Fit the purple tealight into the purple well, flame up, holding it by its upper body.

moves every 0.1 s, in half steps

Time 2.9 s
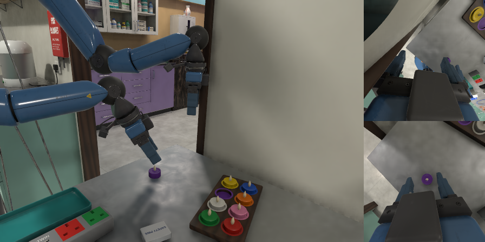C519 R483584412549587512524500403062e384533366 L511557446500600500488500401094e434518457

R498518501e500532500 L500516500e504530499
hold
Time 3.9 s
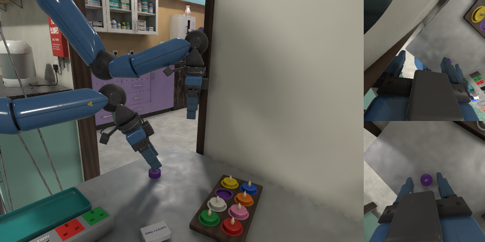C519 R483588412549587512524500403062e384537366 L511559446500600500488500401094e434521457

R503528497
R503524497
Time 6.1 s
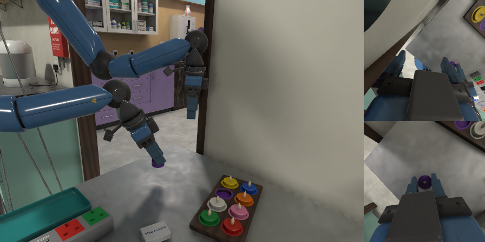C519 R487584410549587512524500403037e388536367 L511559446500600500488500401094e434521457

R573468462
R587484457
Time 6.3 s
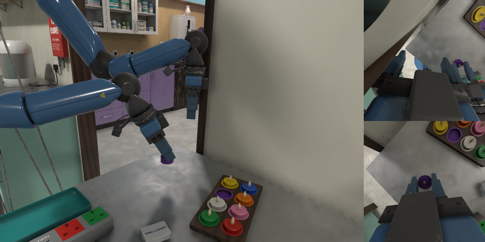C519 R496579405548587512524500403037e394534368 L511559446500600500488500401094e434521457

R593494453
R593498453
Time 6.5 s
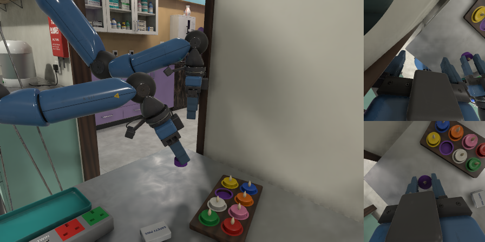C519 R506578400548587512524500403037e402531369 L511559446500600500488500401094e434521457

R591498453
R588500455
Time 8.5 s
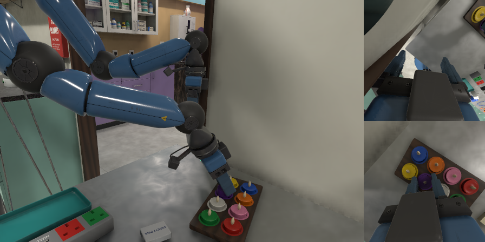C519 R533591387548587512524500403037e430514368 L511559446500600500488500401094e434521457

R500510500
R500510500
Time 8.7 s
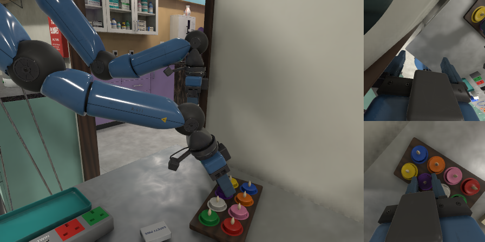C519 R533592387548587512524500403037e431513368 L511559446500600500488500401094e434521457

R500508500
hold
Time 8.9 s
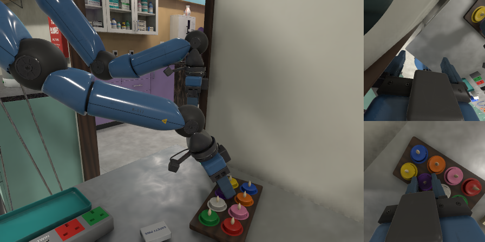C519 R533593387549587512524500403037e432512368 L511559446500600500488500401094e434521457

hold
R498502501500500500514
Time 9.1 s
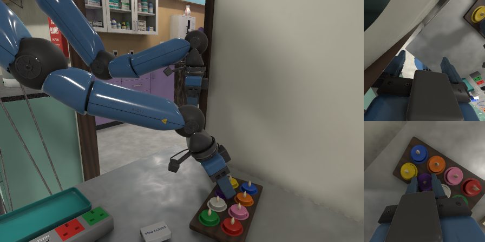C519 R533593387549587512524500403037e432512368 L511559446500600500488500401094e434521457

hold
hold
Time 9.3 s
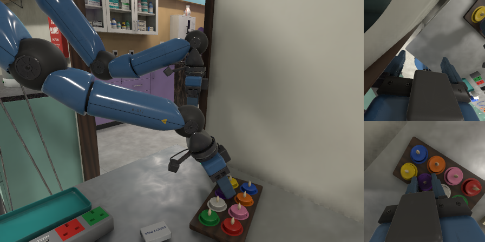C519 R533593387549586512524500403037e431512368 L511559446500600500488500401094e434521457

hold
hold
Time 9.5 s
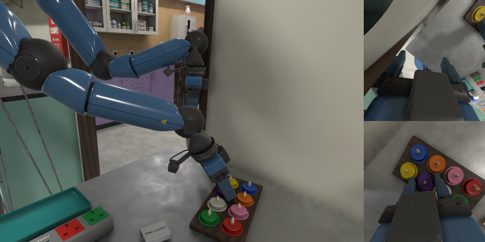C519 R533594387549587512524500403051e431512368 L511559446500600500488500401094e434521457

hold
R500496500
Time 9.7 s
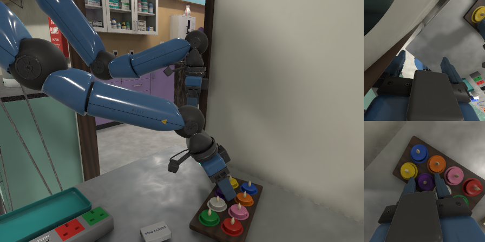C519 R533593387549587512524500403051e431512368 L511559446500600500488500401094e434521457

R499486498
R499472498
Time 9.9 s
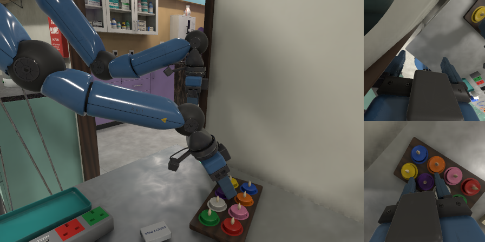C519 R533592387549587512524500403051e431513368 L511559446500600500488500401094e434521457

R496450500
R491432499
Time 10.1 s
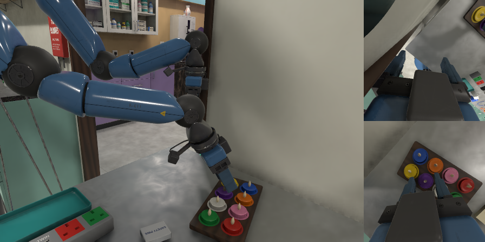C519 R533585387549587512524500403051e428516367 L511559446500600500488500401094e434521457

R479426495
R467430491
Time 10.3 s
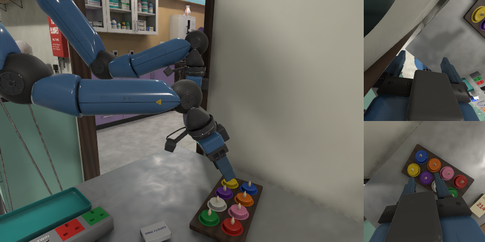C519 R530577386549586512524500403051e424519367 L511559446500600500488500401094e434521457

R467448493
R477468496
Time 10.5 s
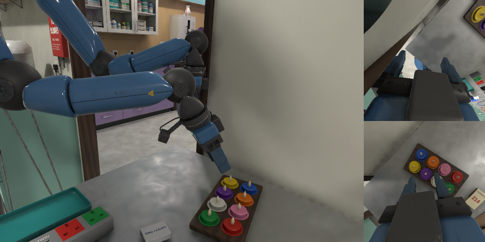C519 R527572385549586512524500403051e420522366 L511559446500600500488500401094e434521457

R490486497
hold
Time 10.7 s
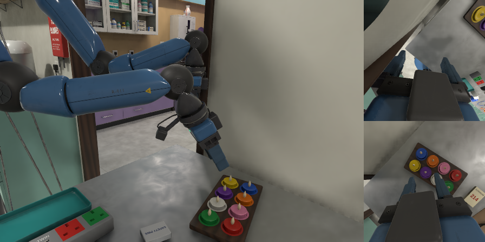C519 R526571385549586512524500403051e418523366 L511559446500600500488500401094e434521457

R500500500
hold
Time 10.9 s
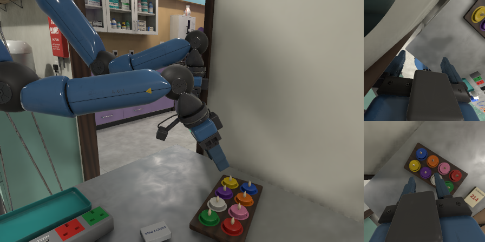C519 R526571385549587512524500403051e418523365 L511559446500600500488500401094e434521457

hold
hold
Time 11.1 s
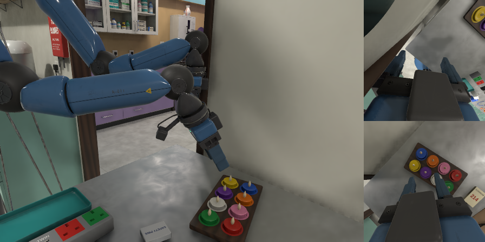C519 R526571385549587512524500403051e418523366 L511559446500600500488500401094e434521457

hold
hold
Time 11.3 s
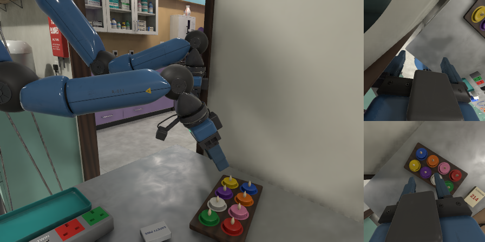C519 R526571385549587512524500403051e418523366 L511559446500600500488500401094e434521457

hold
hold
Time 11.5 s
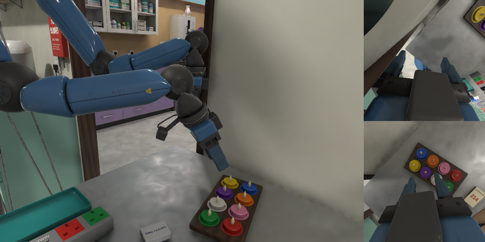C519 R526571385549587512524500403051e418523366 L511559446500600500488500401094e434521457

done
